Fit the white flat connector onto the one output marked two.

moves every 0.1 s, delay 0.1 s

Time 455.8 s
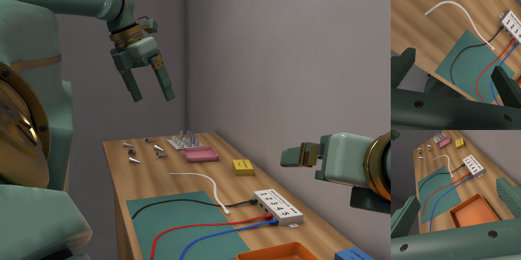C516 R544546371487537592597522505110e517569274 L478544471535593509567482428110e387492478

hold
L501500499500502500500
L503500498500504500500
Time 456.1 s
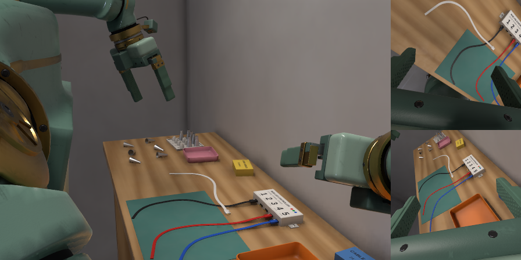C516 R544546371487537592597522505110e517569274 L478544471535593509567482428110e387492478

L507502496501509500500
R499499500 L510504493502514499500
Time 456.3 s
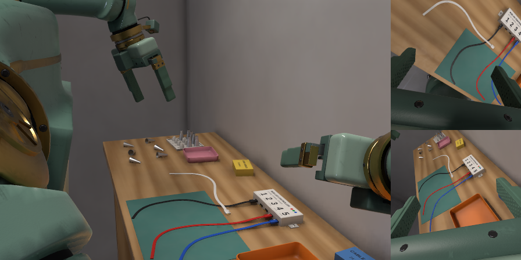C516 R544546371487537592597522505110e517569274 L478545471535593508565482426110e388492478

L513505491502517499500
L514506490502519499500
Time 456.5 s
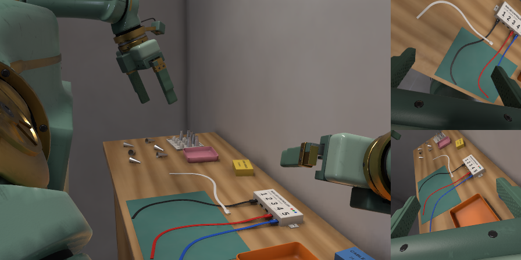C516 R544546371487537592597522505110e517569274 L481546469536593506555483418110e390494481

L515507491502520499500
L515508490502520499493
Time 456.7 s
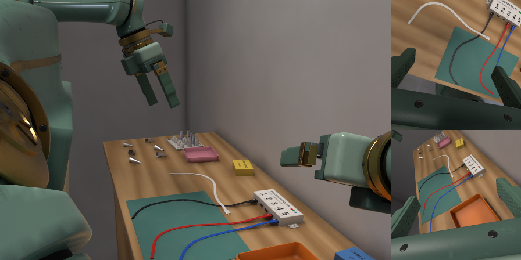C516 R544546371487537592597522505110e517569274 L484547467537593502543485411110e393497483

L515508490502519500500
L515508490502519500490
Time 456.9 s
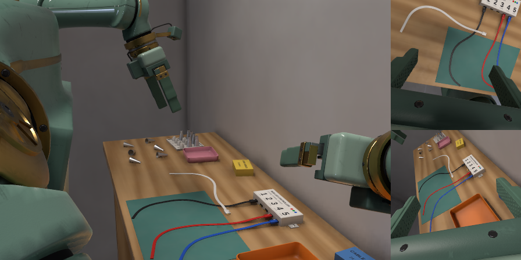C516 R544546371487537592597522505110e517569274 L487549465537593498530486406103e396501486

L515510490501519499500
L514511490501520499489
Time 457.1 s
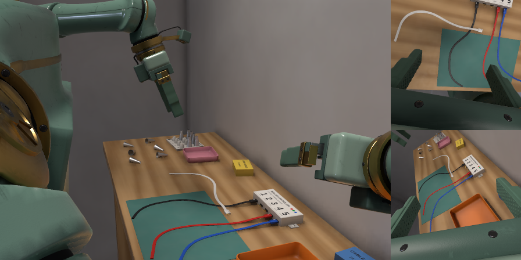C516 R544546371487537592597522505110e517569274 L491551463537593494517487402093e401505489

L514511490502520499500
L515512490502519499490
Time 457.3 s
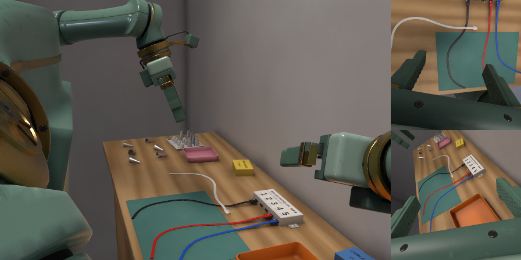C516 R544545371487537592597522505110e517569274 L494553461536593489502488401082e405509491

L515513490502519499500
L514513490502519499489
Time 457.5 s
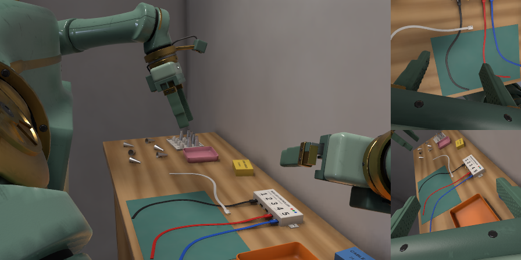C516 R544546371487537592597522505110e517569274 L497556459535593486488489401072e410514493

L513513491502520499500
L513514491502520499490
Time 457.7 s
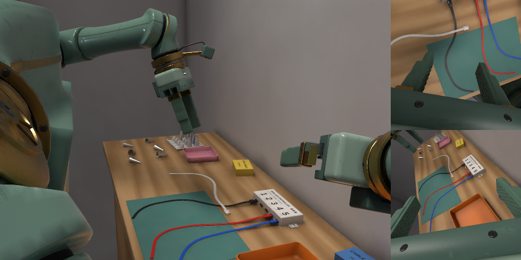C516 R544546371487537592597522505110e517569274 L499558458534593483478490403061e415520494

L513516491502519499500
L513516491502519499489
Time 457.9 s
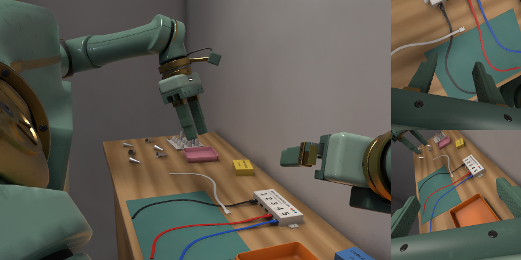C516 R544546371487537592597522505110e517569274 L503562456531593479460492408051e419524495

L512516491502519499500
L512517491502519499490
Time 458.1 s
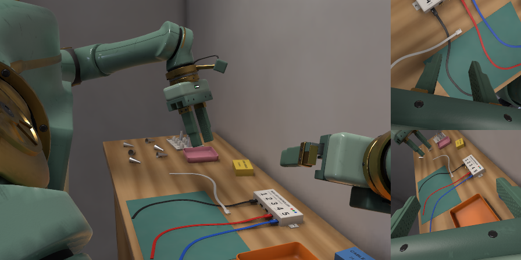C516 R544546371487537592597522505110e517569274 L506566454528593476448494415040e424529495

L511518492502519499500
L511519492502520500491
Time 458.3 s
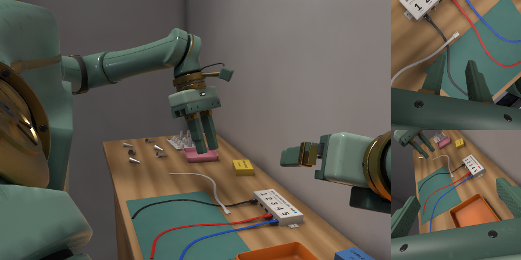C516 R544546371487537592597522505110e517569274 L508569452525593474437495423030e428534494

L510519493502520500500
L510519493502520499500e519524491
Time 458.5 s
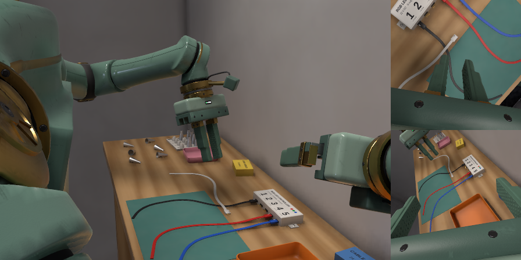C516 R544545371487537592597522505110e517569274 L510574450521593471426496433021e432538493

L510520493502519499500e521545481
L509520494502519499500e525563468
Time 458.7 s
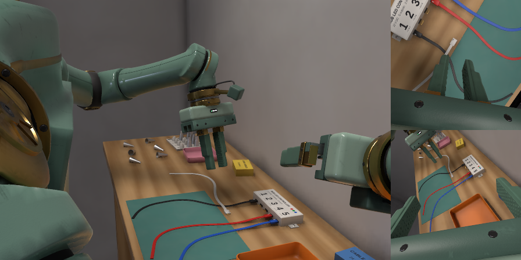C516 R544545371487537592597522505110e517569274 L512578449517594470417497444021e436543492

L508521495502518499500e523562462
L507519496503516499500e520548463
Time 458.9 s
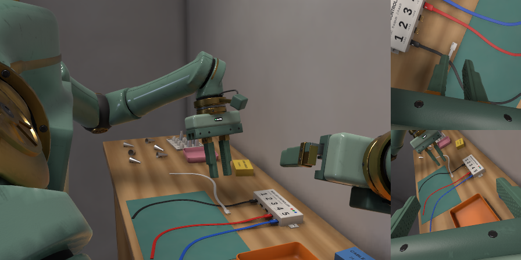C516 R544546371487537592597522505110e517569274 L514581448514594469412498453021e441556486

L505514497503512499500e515532471
L503509498502507499500e509518481
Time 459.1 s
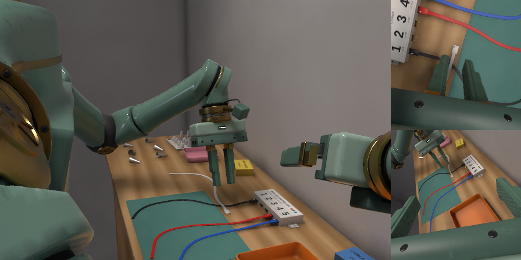C516 R544545371487537592597522505110e517569274 L515586447511594468406499466021e446566478

L501505499501504500500e505508490
hold
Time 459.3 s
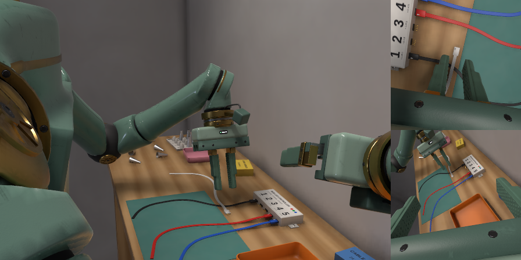C516 R544546371487537592597522505110e517569274 L516588447510594469404500470021e448570474

hold
hold
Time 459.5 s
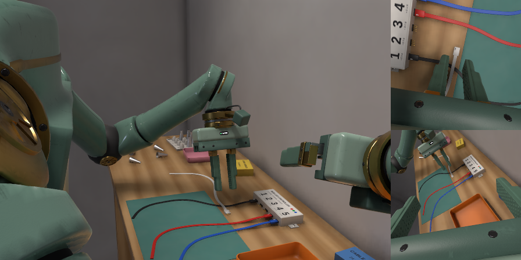C516 R544546371487537592597522505110e517569274 L516588447509595469404500471021e448571472

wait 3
L499499499
hold
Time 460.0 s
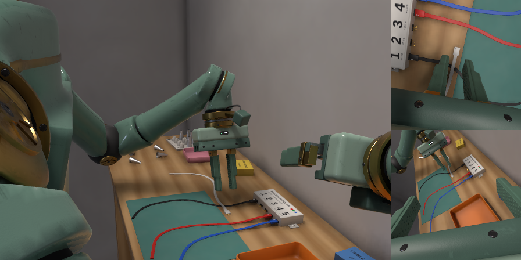C516 R544546371487537592597522505110e517569274 L516588447509595469404500471021e448571473

L499499500
hold
L500500500
L501505499
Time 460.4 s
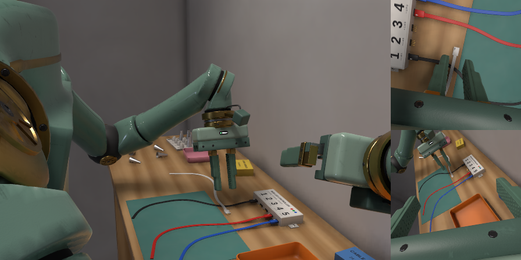C516 R544546371487537592597522505110e517569274 L516588447509595469404500471021e448571473

L501510497
L501514495499500500500
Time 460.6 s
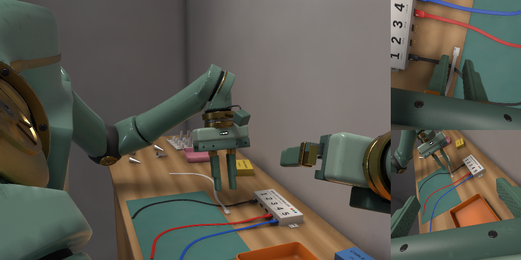C516 R544545371487537592597522505110e517569274 L516589446509595469404500471021e448571472

L501516494
L501515495499500501500
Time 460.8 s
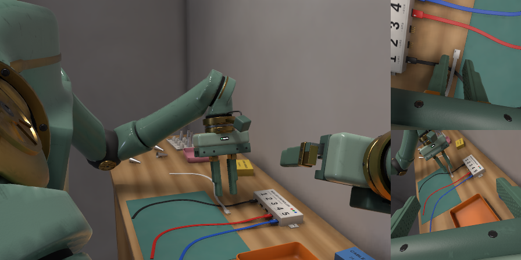C516 R544546371487537592597522505110e517569274 L516592446509594468404500471021e448574469

L501513496
L501510497
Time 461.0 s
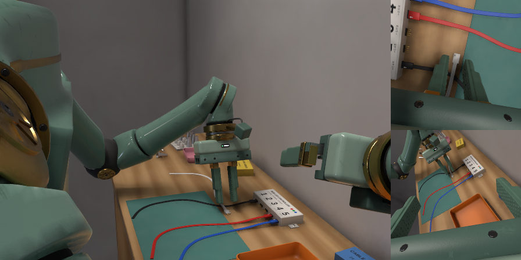C516 R544546371487537592597522505110e517569274 L516594445509594468404499471021e448577466

L500507499
L500505500
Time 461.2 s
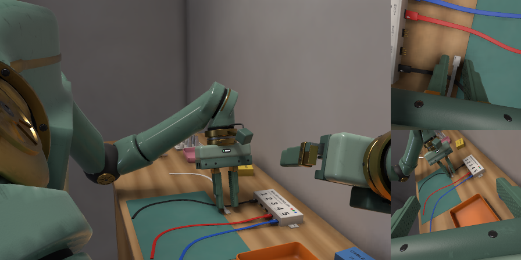C516 R544546371487537592597522505110e517569274 L517597444508594467404498471021e449580463

L500504500
hold
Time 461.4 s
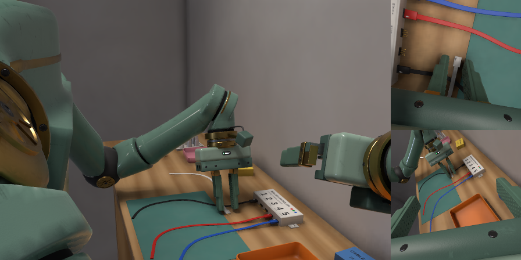C516 R544545371487537592597522505110e517569274 L517599444508594467404498471021e449581461

hold
L499500500500500500479
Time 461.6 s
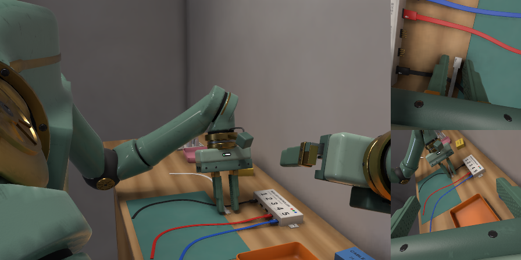C516 R544545371487537592597522505110e517569274 L517599444508594467404498471021e449581461

hold
hold
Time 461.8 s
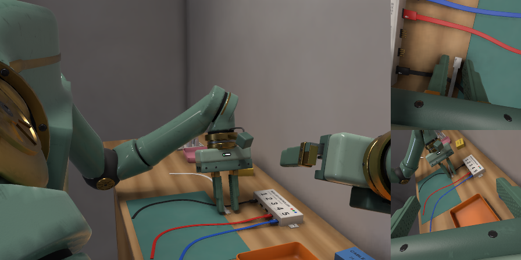C516 R544546371487537592597522505110e517569274 L517599444508594467404498471009e449581461

L500500500
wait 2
L500498500500496499500
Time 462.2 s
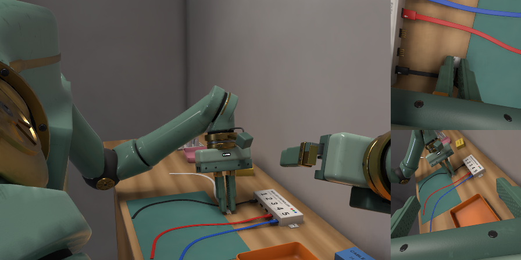C516 R544545371487537592597522505110e517569274 L517599444508594467404498471009e449581461

L500495500500492499500
L500493500500487499500e497503498
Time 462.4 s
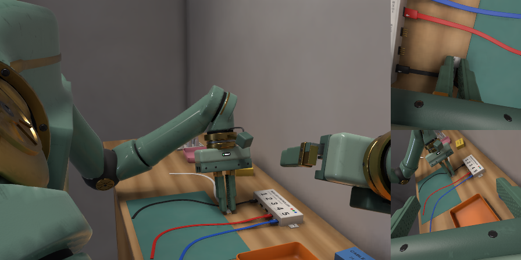C516 R544546371487537592597522505110e517569274 L517599444509594467405498470009e448581460

L501493501500483499500e497504497
L502494500500481499500e496503498
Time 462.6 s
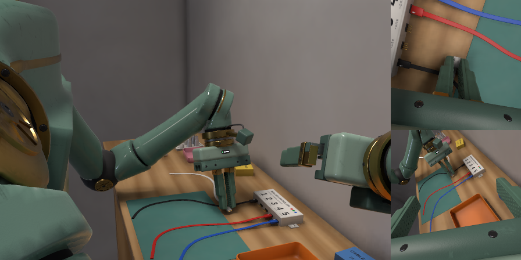C516 R544546371487537592597522505110e517569274 L517597444513594469409499458009e448582460

L503495501500481500500e494499503
L504496501499481500500e495499502
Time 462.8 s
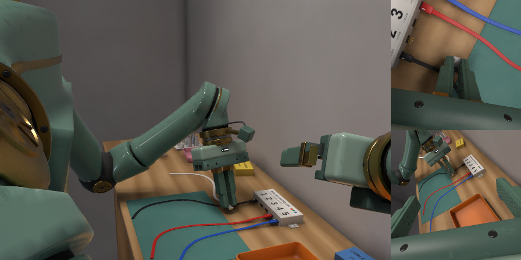C516 R544546371487537592597522505110e517570274 L518596444518594471416499446009e447583460

L504496502499480499500e496502498
L505497501500480499500
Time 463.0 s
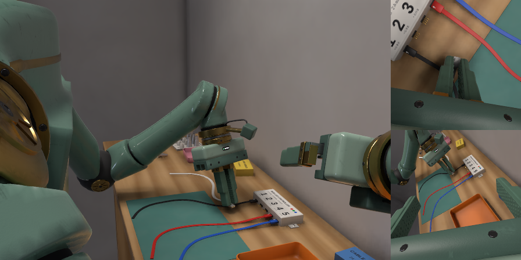C516 R544545371487537592597522505110e517569274 L519595444522594473424499435009e446582461

L505498502500480499500e497502499
L505499502500481499500e496499503
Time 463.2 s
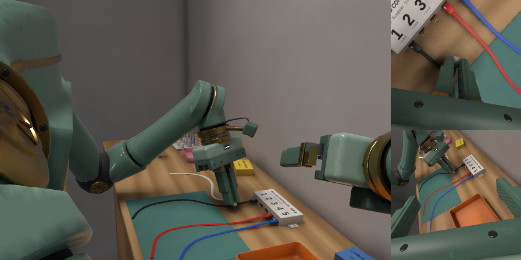C516 R544546371487537592597522505110e517569274 L520595445526594477434499425009e445583460

L505500502500481499500
L506500502500481499500
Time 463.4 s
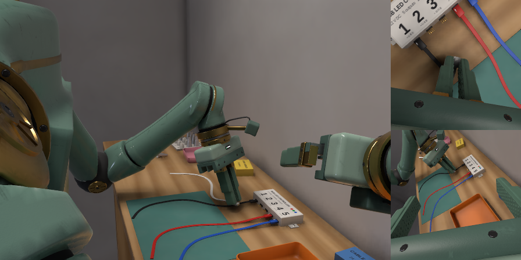C516 R544545371487537592597522505110e517569274 L521595446529594481445500416009e445583460

L506500501499480499500
L506501502499480499500
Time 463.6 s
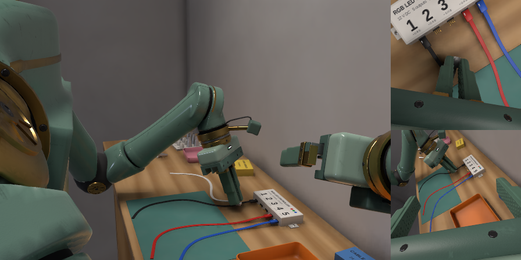C516 R544546371487537592597522505110e517569274 L522595446532594485458500409009e444583460

L506501502500480499500e503505491
L506501501500481499500e504505490
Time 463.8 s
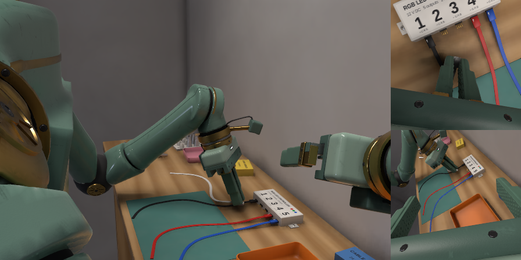C516 R544546371487537592597522505110e517569274 L523595446534593488468499405009e444584459

L506501500500481499500e504505491
L505502501500480499500e504504492
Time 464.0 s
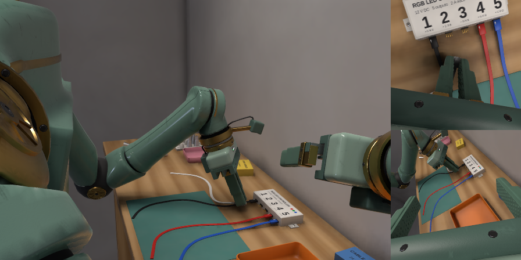C516 R544546371487537592597522505110e517569274 L525596447536593494485499401009e445585457

L505502501500480499500e505504491
L505501501500481499500e506503491
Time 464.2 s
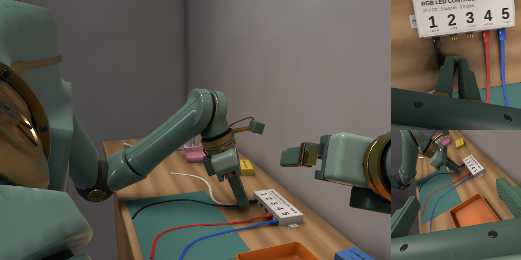C516 R544546371487537592597522505110e517569274 L526596447537593499500499400009e446586455

L505501500500481499500e507503490
L506501501500483499500e508502490
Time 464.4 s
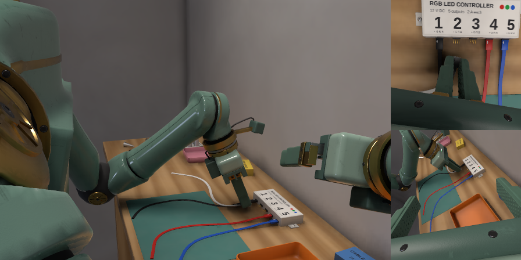C516 R544545371487537592597522505110e517569274 L527597447537593504513499401009e447586453

L507502501500486500500
L507501502500491500500
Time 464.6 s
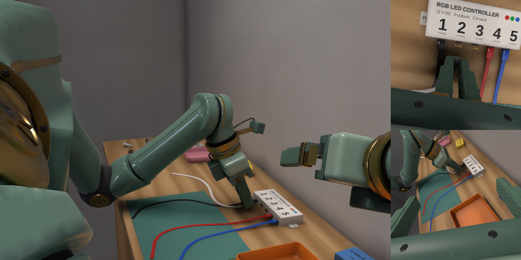C516 R544545371487537592597522505110e517569274 L528597447537593508525499403009e449587451

L505501502
hold
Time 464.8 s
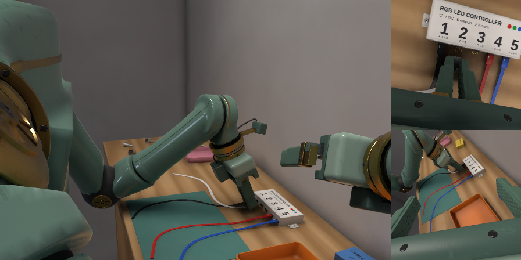C516 R544546371487537592597522505110e517569274 L530598448536593510530499405009e451587450

hold
hold
L501500500499501501500
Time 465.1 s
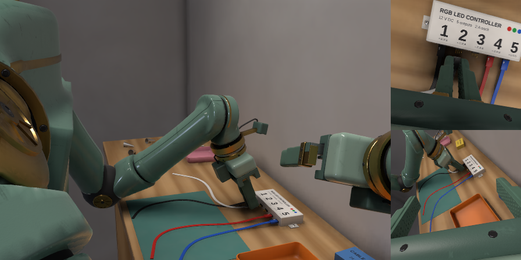C516 R544546371487537592597522505110e517569274 L530598448536593510530499405009e451587450

L502501500
hold
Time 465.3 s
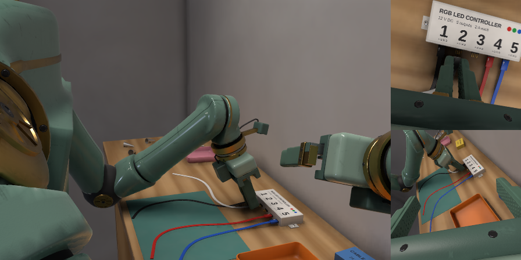C516 R544546371487537592597522505110e517569274 L531598448535593510530499404009e451587450

L501500500
L502499500
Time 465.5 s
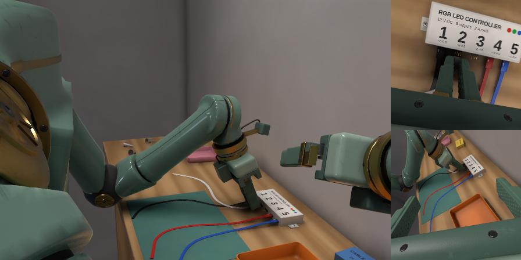C516 R544546371487537592597522505110e517569274 L531598448535593509529498404009e452586450

L503499501
L504499501
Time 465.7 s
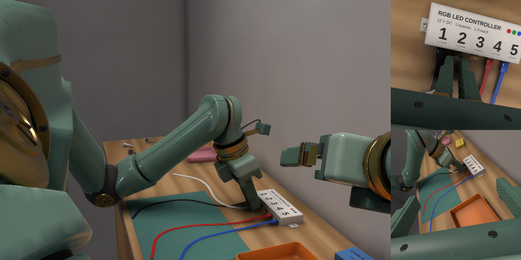C516 R544546371487537592597522505110e517569274 L531598448535593509529498404009e452586450

L505499501
L506499502
